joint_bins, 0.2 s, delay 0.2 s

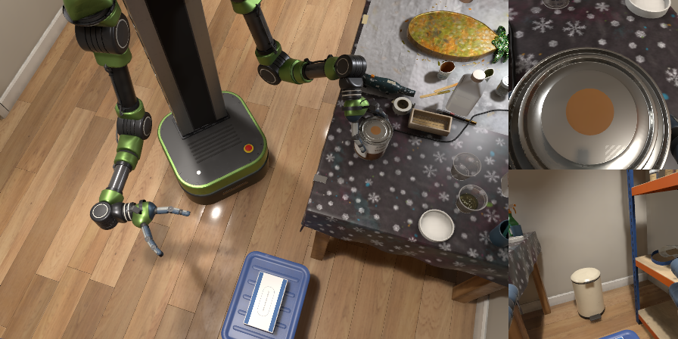R joints 37 8 87 93 -107 9, 585 -307 808, 86 51 -1, 51 -86 -5, 126, tips 0 -75 146, 12 74 147, -12 74 147. L joints 28 12 118 43 -88 85, 610 413 852, 65 29 -71, 41 -91 0, 111, tips 0 64 146, 12 -64 147, -12 -64 147. Torso joints 436. Camera 1099 -182 2097, -41 14 -90, 45 89 -7

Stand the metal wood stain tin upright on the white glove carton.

128 128 128 128 128 128 255 128 128 128 128 128 128 128 128 128 128 128 128 128 128 128 197 128 127 129 128 140 129 128 138 129 128
